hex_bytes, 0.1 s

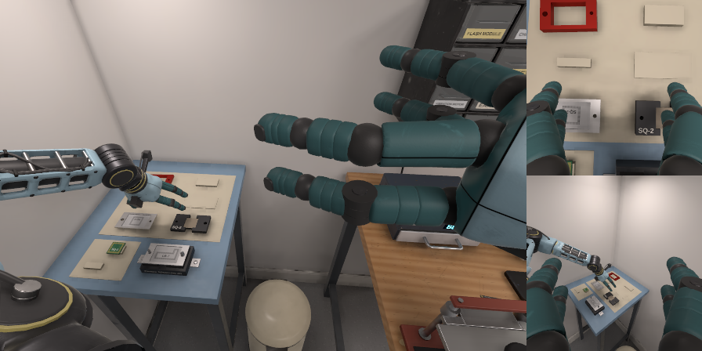R 59 82 166, -68 10 73, 72 -10 69, 112, tips 19 -66 131, 19 66 131, -19 66 131, -19 -66 131. L -287 508 505, 3 89 46, 100 0 -6, 112, tips 19 67 131, 19 -66 131, -19 -66 131, -19 67 131. Base. Camera 581, 0 64 77, 100 0 0

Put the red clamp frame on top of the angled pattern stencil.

80080080080080080000080080080080080080080080080080080080091576A8AB8008257F4009800800800800800800800800800800800800800800800
